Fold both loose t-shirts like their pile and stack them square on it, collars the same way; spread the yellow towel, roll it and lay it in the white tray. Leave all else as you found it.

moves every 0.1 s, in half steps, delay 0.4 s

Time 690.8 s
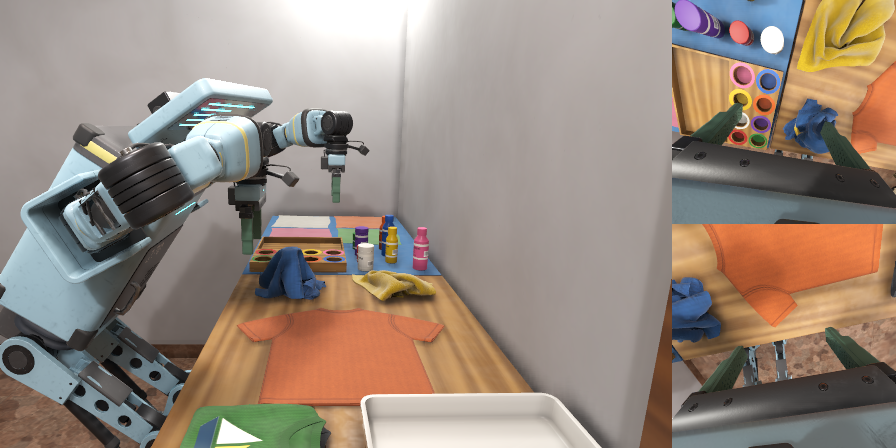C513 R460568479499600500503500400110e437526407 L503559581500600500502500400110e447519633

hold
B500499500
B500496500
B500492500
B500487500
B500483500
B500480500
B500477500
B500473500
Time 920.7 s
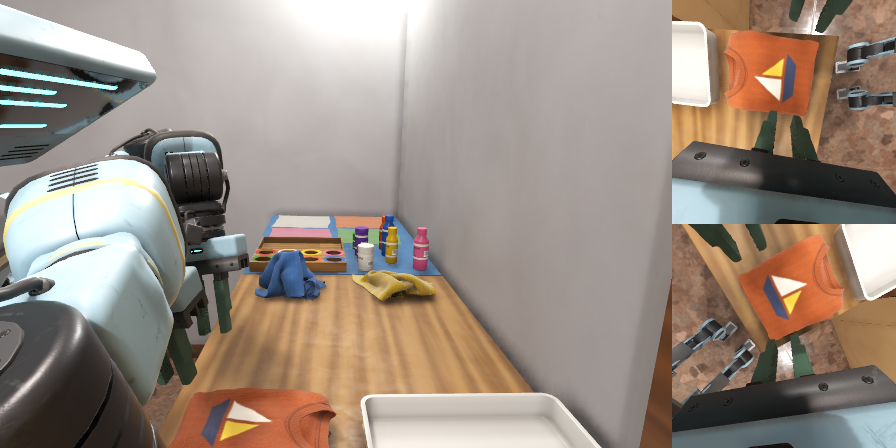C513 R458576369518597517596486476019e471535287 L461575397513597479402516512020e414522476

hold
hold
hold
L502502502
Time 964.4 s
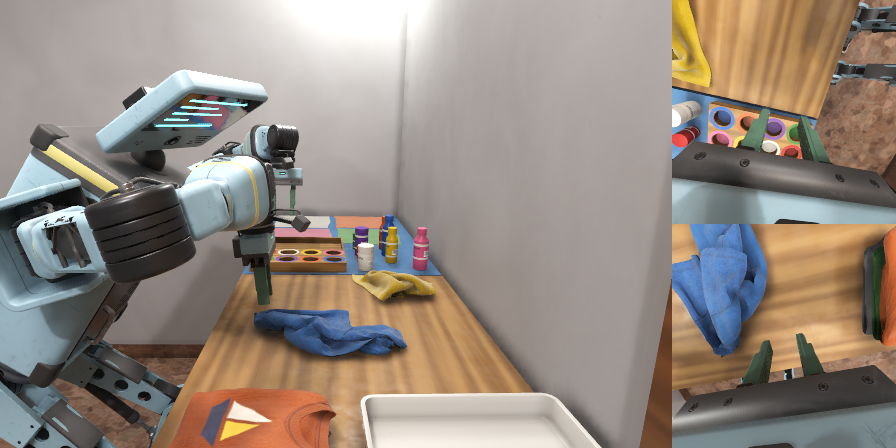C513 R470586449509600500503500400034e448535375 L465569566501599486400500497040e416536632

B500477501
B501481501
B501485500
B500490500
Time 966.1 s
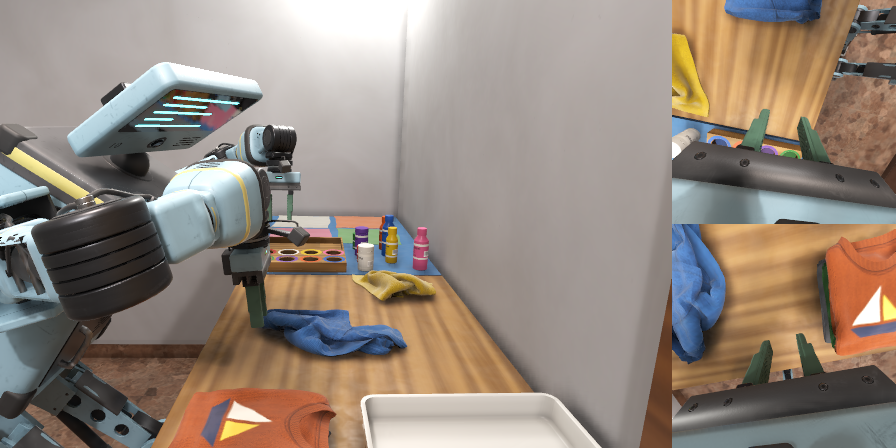C513 R471586427509600500503500400034e449535352 L466569544501599486400500497040e416536608

L509510467502530498500
L511510469503532496500
L510512471503532496500e527492480
L508514471502530498500e525490480
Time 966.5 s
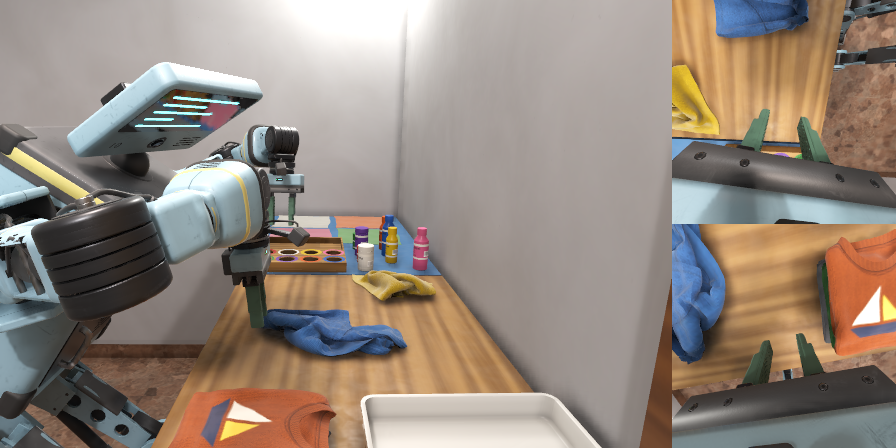C513 R471586427509600500503500400034e449535352 L468570538499599488402501518040e423535604

L509516469502530498497
L508516471502530498500
L510516473503530496500
L510520473503532496500
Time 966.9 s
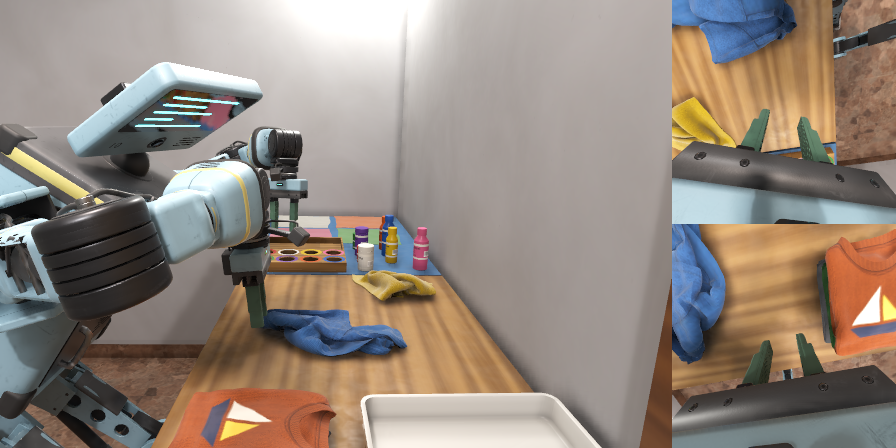C513 R471586427509600500503500400034e449535352 L470572531498600490409502541040e429533600

L508520471502532498500
L508520471502530498500
L508522473502530498500
L508524473502530498500
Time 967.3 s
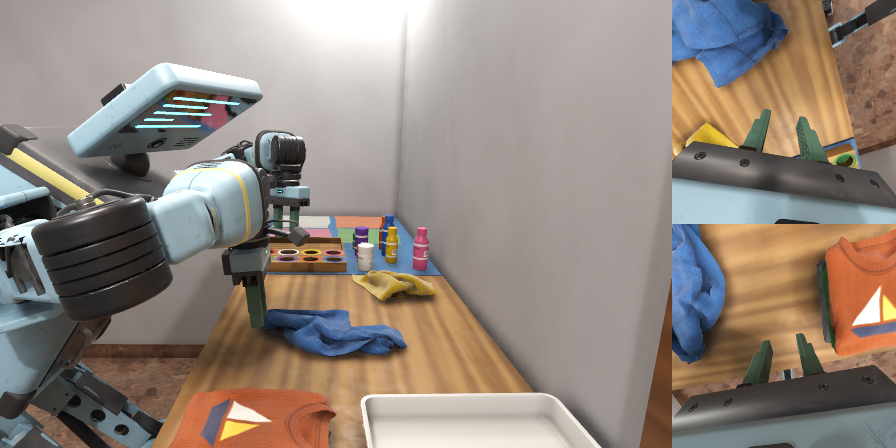C513 R471586427509600500503500400034e449535352 L472576525498600493420503560037e436533596

L508524475503530496500e524504475
L508522475503530496500e522500475
L508524475502532498500
L508526475502532498500
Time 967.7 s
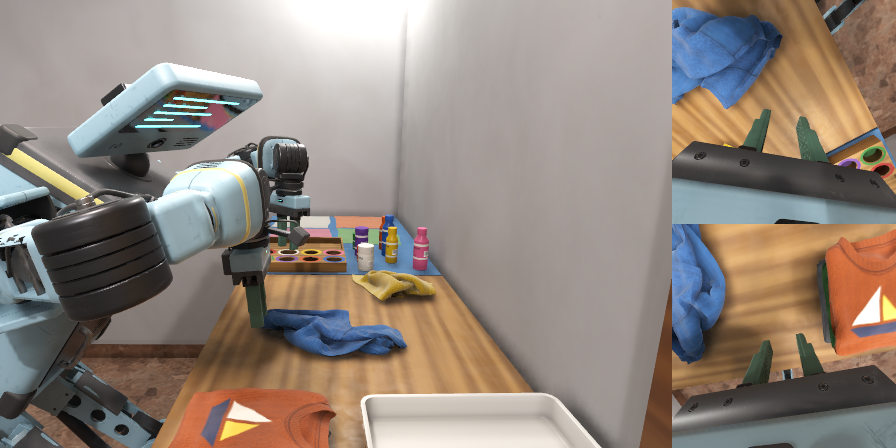C513 R471586427509600500503500400034e449535352 L474580518498600495437502577037e442535591

L508524477503530496500
L506524477502530498500
L508526475502530498500
L508528477502522498500
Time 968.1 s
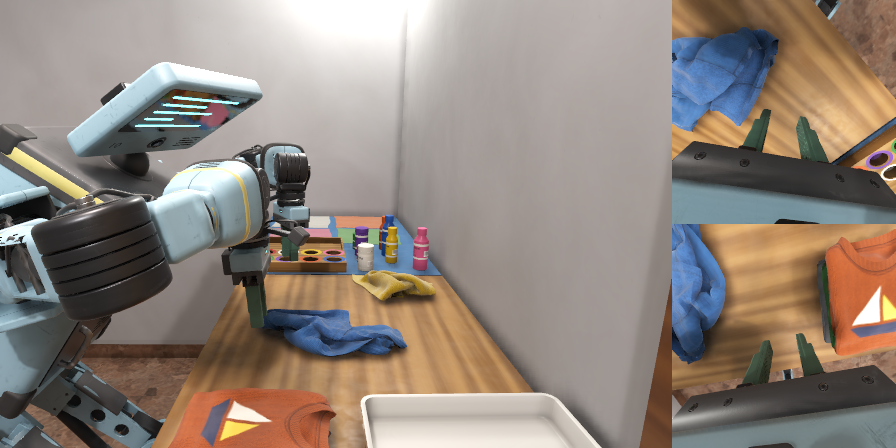C513 R471586427509600500503500400034e449535352 L475586513498600497457502590037e447536586

L508530477500516498500
L507536479500512500500e515510480
L505540479500512500500
L505540479500512500500
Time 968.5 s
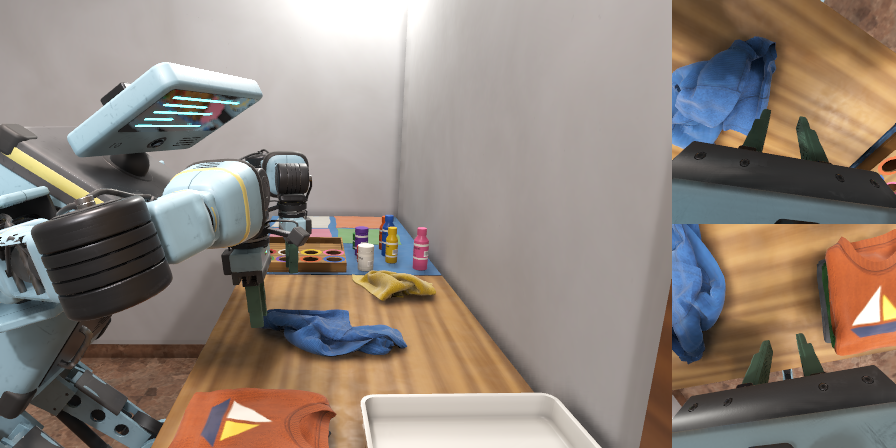C513 R471586427509600500503500400034e449535352 L477591507499600500479500598037e451538581

L505540481500512500500
L506526489
hold
hold
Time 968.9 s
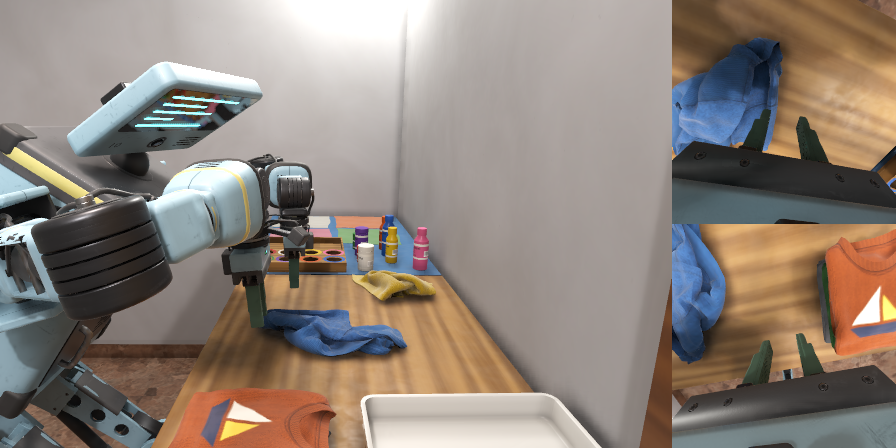C513 R471586427509600500503500400034e449535352 L478599503500600500489500599037e455541577

hold
hold
L500514500
L500528498
